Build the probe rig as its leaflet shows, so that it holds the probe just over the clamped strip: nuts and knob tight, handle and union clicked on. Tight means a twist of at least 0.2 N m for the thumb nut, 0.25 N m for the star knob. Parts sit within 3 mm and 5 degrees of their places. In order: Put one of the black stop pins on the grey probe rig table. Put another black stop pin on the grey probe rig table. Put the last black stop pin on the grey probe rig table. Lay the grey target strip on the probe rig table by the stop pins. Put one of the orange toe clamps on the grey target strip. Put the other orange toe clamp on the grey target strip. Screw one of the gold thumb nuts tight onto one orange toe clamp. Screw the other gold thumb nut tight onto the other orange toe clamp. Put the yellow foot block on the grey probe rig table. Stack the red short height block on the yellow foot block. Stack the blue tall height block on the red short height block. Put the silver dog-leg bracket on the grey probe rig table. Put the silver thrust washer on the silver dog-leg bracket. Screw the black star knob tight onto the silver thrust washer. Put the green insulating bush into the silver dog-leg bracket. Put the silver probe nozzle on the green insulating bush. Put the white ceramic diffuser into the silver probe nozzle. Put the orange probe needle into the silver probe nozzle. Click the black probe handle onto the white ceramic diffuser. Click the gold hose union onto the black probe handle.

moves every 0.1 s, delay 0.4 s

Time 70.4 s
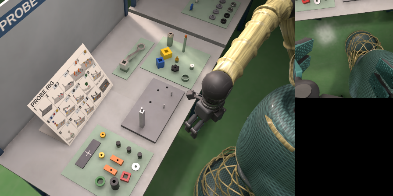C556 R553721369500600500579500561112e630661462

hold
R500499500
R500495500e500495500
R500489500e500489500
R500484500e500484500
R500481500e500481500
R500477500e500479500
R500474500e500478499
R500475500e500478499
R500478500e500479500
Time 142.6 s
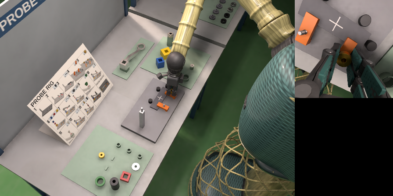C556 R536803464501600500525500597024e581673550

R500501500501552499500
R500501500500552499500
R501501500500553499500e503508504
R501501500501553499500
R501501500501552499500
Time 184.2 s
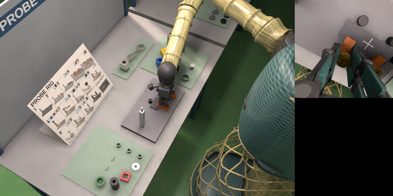C556 R526799444501600500526500597025e571703549

R500508499
hold
R500501500
hold
R500501500500503500500
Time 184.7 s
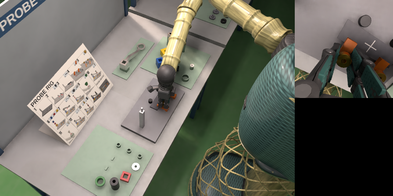C556 R525804444501600500526500597025e570705548

R500501500500521500500
R500501500500542500500e503509503
R500501500501552500500
R500501500501554500500e502510502
R500501500501553500500
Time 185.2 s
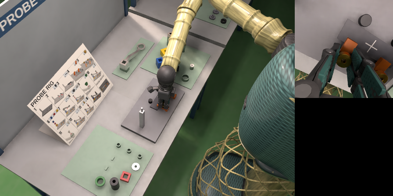C556 R525804444501600500531500595025e570705549

R500501500500551500500
R500501500500551499500e502510502
R500501500500551499500
R500501500500551499500e503511502
R500501499500551499500
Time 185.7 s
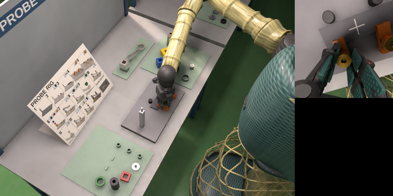C556 R526804444501600500595499531025e571709550

R500501499500551499500e502511501
R500501499500551499500
R500501499500551499500
R500501499500551500500e503510502
R500501499500551500500
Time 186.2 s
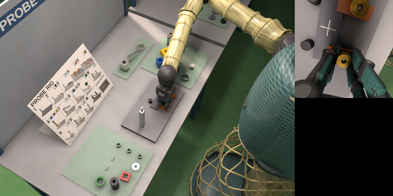C556 R526804444501600499581499441025e573714551

R500501499500551499500e502510501
R500501499500550499500e501511499
R500501499501551499500
R500501499501553500500e502512501
R500500499501553500500
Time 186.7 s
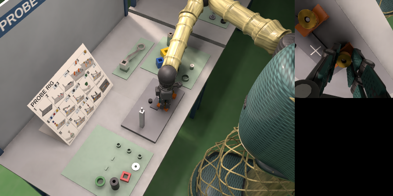C556 R526804444500600499500499400025e574718552

R499500499500553499500
R499500499500554499500e502512500
R499500499501554499500
R499500500501545499500
R499500500500524500500
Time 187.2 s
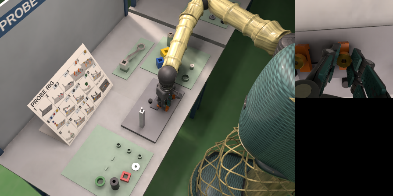C556 R526804444500600500418500443025e575724552

R500500500500508500500
hold
hold
R500500500500500500510
hold
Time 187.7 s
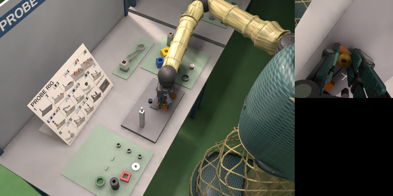C556 R526804444500600500401500512025e576728552

hold
R500500499
R500500499500491500500e499502498
R500500499500472500500
R500500500500456500500
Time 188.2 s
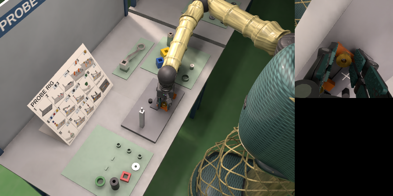C556 R526804444500600500401500512035e576728552

R500500500500449500500e497490499
R501500499500448500500
R501499500499448500500e499491500
R500499500499448500500
R500500500500448500500e499492501
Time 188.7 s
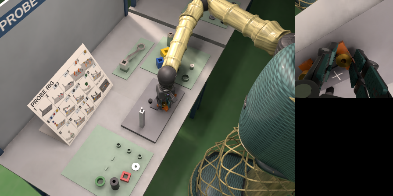C556 R526804444500600500409500458035e575725552

R500499500500448500500
R500500500500448500500
R500500500499448500500e499492500
R500500500499448500500
R500499500499448500500e498493498
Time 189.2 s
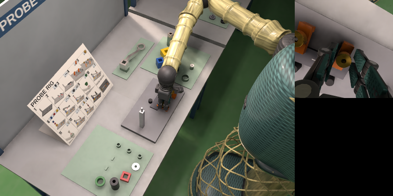C556 R526804444501600500484500401035e574720552

R500499500500448501500
R500500499500448501500e497491498
R500500499500448500500
R500500500500448500500e498492499
R499499500499448500500
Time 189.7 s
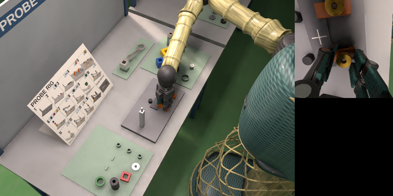C556 R526804444501600499565499424035e573716551

R500499499499448500500e498493498
R500500499500448500500
R500500500500448500500e497493497
R499499500500448500500
R500500500500448500500e497494497
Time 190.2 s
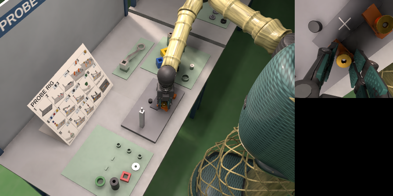C556 R525804444501600499599499511035e572711550

R500500500499448500500
R500500499499448500500
R500499499500448501500e498493498
R501499499500448501500
R501500500500448500500e499494499
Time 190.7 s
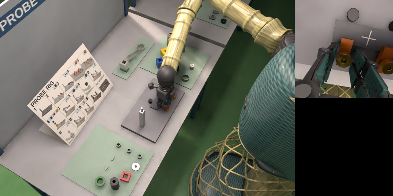C556 R526804444501600500547499588035e570707549

R500499500500449500500
R500500500500451500500
R500500499500467500500e498496498
R500500499500487500500
hold
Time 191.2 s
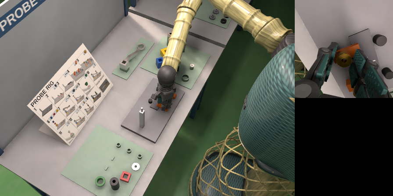C556 R526804444501600500454500589035e569703548

hold
R500499500500500500478
hold
hold
hold
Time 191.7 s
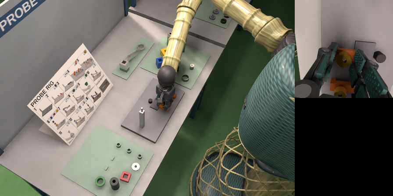C556 R526804444501600500424500565035e569701547

R500500499500503500500
R500500499500520500500
R500500500500540500500e502506502
R500500500500549499500
R500500500500551499500e502508502
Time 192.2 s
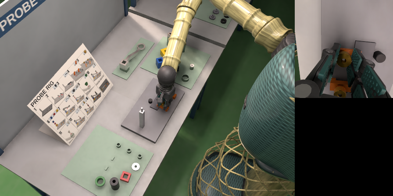C556 R526804444501600500424500565025e569701547

R500500500501552500500
R500500500501552500500e502510502
R500500500501552499500
R500500500501552499500
R500500500501552499500e501509501
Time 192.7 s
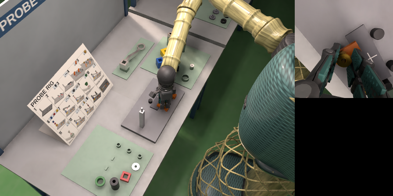C556 R526804444501600500491500600025e569703548

R500500500501552499500
R500500500501552499500
R500500500501552499500
R500500500500552499500e503511502
R500500500500552499500
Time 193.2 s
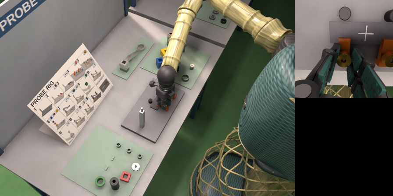C556 R526804444501600500577499564025e571708549

R500500500500553499500e503510502
R500500500500553499500
R500500500500552499500e503509502
R500500500500551499500
R500500500500552499500e503510502
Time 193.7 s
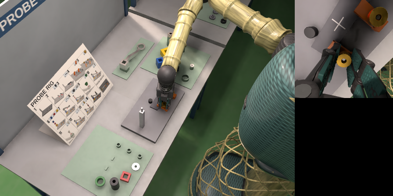C556 R526804444501600499593499464025e572713551

R500500500500552499500
R500500500500552499500e504510503
R500500500501552499500
R500500500501552499500e502510501
R500500500501552500500
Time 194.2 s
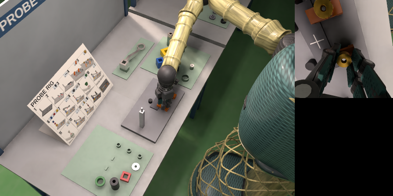C556 R526804444501600499523499403025e574717552

R500500500501552500500e502509501
R500500500501552499500
R500500500501552499500e502511501
R500500500501552499500
R500501500501552499500e502510501
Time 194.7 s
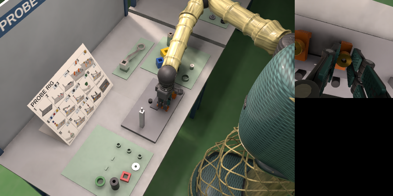C556 R526804444500600499440499420025e575721552

R500501500501540499500
R500500500500520499500
hold
hold
R500500500500499500510
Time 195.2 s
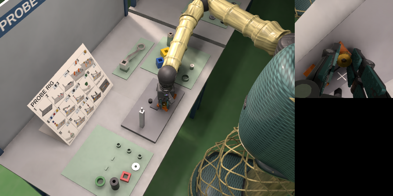C556 R526804444500600500400500507025e576727552

hold
hold
hold
R500500499500496500500
R500500499500479500500e499497500
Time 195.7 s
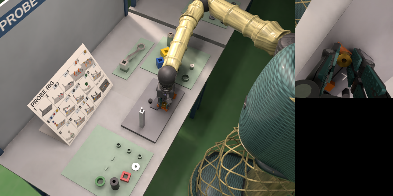C556 R526804444500600500401500512030e576727552

R500500500500460500500
R501500500500450500500e499492501
R501500500500448500500
R500500500500448500500
R499499499499448500500e497491498
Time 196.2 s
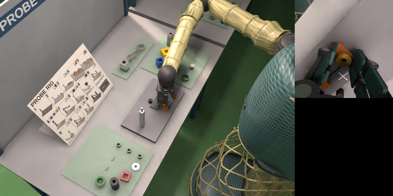C556 R526805444500600500400500490035e576727552

R500499499499448500500
R500500500499448500500e499493500
R500500500500448501500
R500500500500449501500
R500499500500448500500e498492499
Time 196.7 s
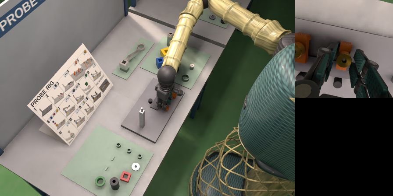C556 R526805444501600499460500408035e574721552

R500499499499448500500
R500500500499448500500
R500500500500448500500e497493498
R500499499500448500500
R500500499499449500500
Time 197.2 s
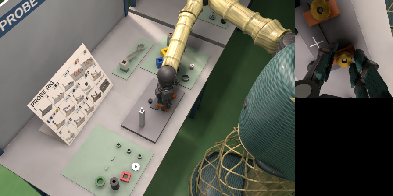C556 R526804444501600500544499410035e573717551

R500499500499449500500e498492498
R500499499499448501500
R500500499500448501500
R500500500500448500500e497491498
R500500500500448500500
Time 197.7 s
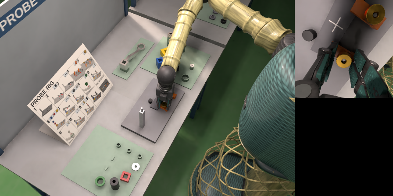C556 R525805444501600499599498485035e572712550

R500500500499448500500e499494499
R500500499499448500500
R500499499500449500500e498494499
R500499499500449501500
R501500499499448500500
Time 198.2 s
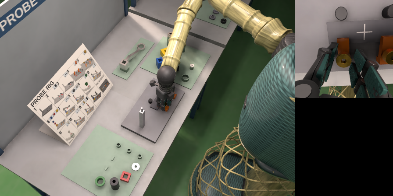C556 R526805444501600500569499573035e571708549

R500500500499448500500e499493499
R499499500500448501500
R500500500500448501500e499494499
R501500499500462500500
R501500500500483500500
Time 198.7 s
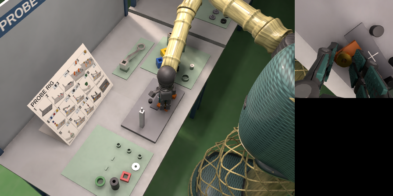C556 R526805444502600500479501598035e569704548

R499499500500496500500
hold
R500500499500500500478
hold
hold
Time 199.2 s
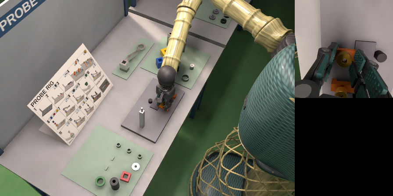C556 R526805444501600500425500566035e569701547

hold
R500500500500501500500
R500500500500514500500
R500500500501534500500e501505502
R500500500501548499500
R500500500501552499500e501507502
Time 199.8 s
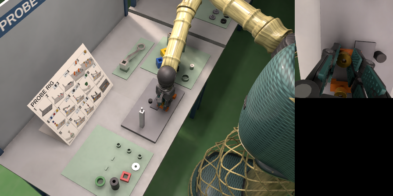C556 R526805444501600500425501566025e569701547

R500500500501552500500
R501500500501552500500e502508502
R500500500501552499500
R500500500501552499500e501508501
R500500500501552499500
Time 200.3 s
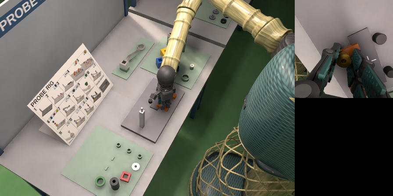C556 R526805444501600500487500599025e570704548

R500500499501551499500e502507503
R500500499501552499500
R500500499501552499500
R500500499501552499500e502510503
R500499500501552499500
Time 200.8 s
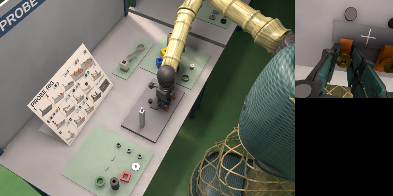C556 R526805444501600499568500574025e571707549

R500499500500552499500e503509502
R500500500500552499500
R500499500500552499500
R500500500501552499500e503510503
R500500500501552500500
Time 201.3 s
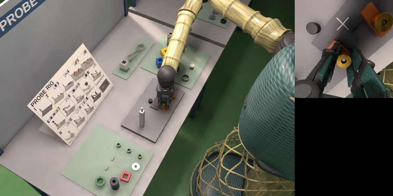C556 R526805444501600500599499486025e572712550

R500500500501552500500e503512502
R499500500500552500500
R499499500500552500500
R499499500501552499500e501509500
R499499500501552499500
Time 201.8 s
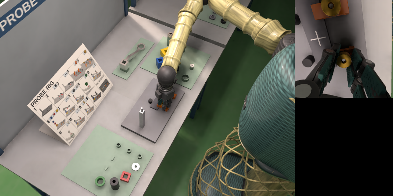C556 R526805444501600499545499411025e573716551

R500499500501552500500e503510502
R500499500501552500500
R500499501501552500500e502509500
R500499501501552499500
R500499501501552499500e502510500
